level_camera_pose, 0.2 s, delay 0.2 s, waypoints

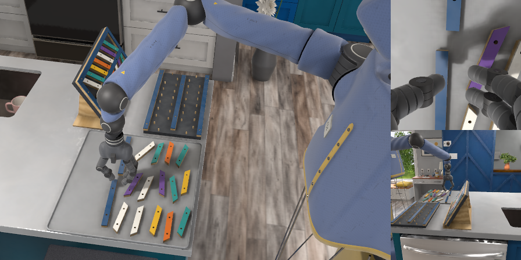R -197 1156 1000, 1 100 1, 100 -1 -5, 26, tips 0 -25 176, 15 23 178, -15 23 178. Base. Camera 2149, 4 67 74, 100 -6 0
R451789500501600501600499495026t500500500i500500500m500500500 B500500500

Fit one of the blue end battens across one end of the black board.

R444792489501600501600499496026
